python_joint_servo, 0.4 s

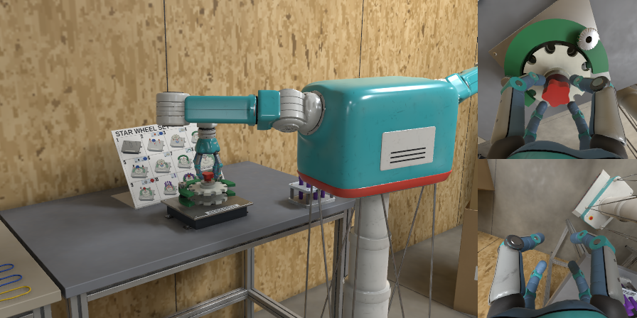R joints 53 102 -70 137 86 -67 -29, 280 -402 1002, 0 -1 -100, 20 98 -1, 56, tips 0 -35 123, 34 0 123, 0 35 123, -34 0 123. L joints 61 77 -67 111 -92 80 -16, 415 356 1003, -1 0 -100, 45 -89 0, 53, tips 0 33 123, 33 0 123, 0 -33 123, -33 0 123. Torso joints 539. Base. Camera -1125 1016 1494, 86 -44 -25, -45 -89 0
right.servo_j([0.920, 1.783, -1.227, 2.391, 1.495, -1.176, -0.503])
right.gripper.move(0.056)
right.move_thumb(0.000, -0.035, 0.123)
right.move_index(0.034, 0.000, 0.123)
right.move_middle(0.000, 0.035, 0.123)
right.move_ring(-0.034, 0.000, 0.123)
left.servo_j([1.069, 1.340, -1.167, 1.939, -1.610, 1.402, -0.279])
left.gripper.move(0.053)
left.move_thumb(0.000, 0.033, 0.123)
left.move_index(0.033, 0.000, 0.123)
left.move_middle(0.000, -0.033, 0.123)
left.move_ring(-0.033, 0.000, 0.123)
torso.move(0.539)
base.move(0.000, 0.000, 0.000)

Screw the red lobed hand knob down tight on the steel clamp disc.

right.servo_j([0.916, 1.779, -1.230, 2.389, 1.487, -1.173, -0.500])
right.gripper.move(0.055)
right.move_index(0.035, 0.000, 0.123)
right.move_middle(0.000, 0.034, 0.123)
right.move_ring(-0.034, 0.000, 0.124)
left.servo_j([1.056, 1.333, -1.156, 1.937, -1.624, 1.407, 0.682])
torso.move(0.541)
